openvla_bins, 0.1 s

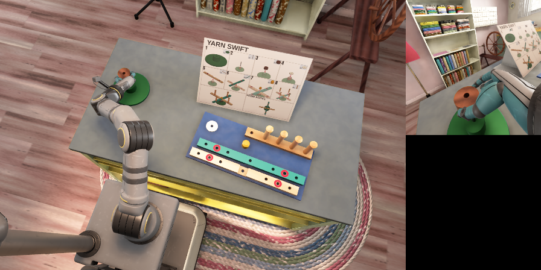R -322 -251 1219, -28 -52 80, 94 -32 12, 33, tips 12 6 105, 13 65 105, 6 38 53. Base. Camera 1184, 0 -35 -94

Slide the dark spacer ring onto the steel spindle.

128 130 134 128 128 128 57 128 128 128 128 128 128 128 128 128 128 128 128
